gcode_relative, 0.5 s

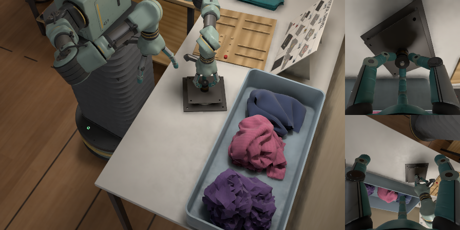R 444 -183 1117, 0 0 -100, 0 100 0, 142, tips 0 -82 147, 71 41 147, -71 41 147. L 555 24 867, 0 0 -100, -59 81 0, 32, tips 0 23 147, 21 -12 147, -21 -12 146. Base. Camera 987 -871 2110, -31 46 -83, 84 54 -2

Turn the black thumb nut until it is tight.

T2 G91 G1 X0.4 Y-0.6 Z-0.1 A0.0 B0.2 C-55.1 S14.1
T2 M100 (thumb) 0.0 -6.2 -2.0
T2 M100 (index) -6.8 4.2 -2.4
T2 M100 (middle) 6.8 3.7 -2.5
